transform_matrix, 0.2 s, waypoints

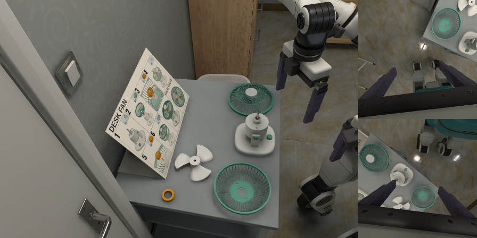R 333 -178 306, 0 0 -100, 2 100 0, 128. L 360 93 326, 0 0 -100, 0 -100 0, 128. Base. Camera 754 259 926, -13 -63 -76, -94 33 -12
right matrix: -1.000 0.019 0.002 0.333 0.019 1.000 0.002 -0.178 -0.002 0.002 -1.000 0.306; gripper: 0.128
left matrix: 1.000 -0.001 0.000 0.360 -0.001 -1.000 -0.001 0.093 0.000 0.001 -1.000 0.326; gripper: 0.128
base: 0.000 0.000 0.000

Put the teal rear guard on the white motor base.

right matrix: -0.993 0.114 0.002 0.362 0.114 0.993 0.001 -0.165 -0.002 0.002 -1.000 0.302; gripper: 0.088
left matrix: 1.000 -0.001 0.000 0.361 -0.001 -1.000 -0.001 0.094 0.000 0.001 -1.000 0.326
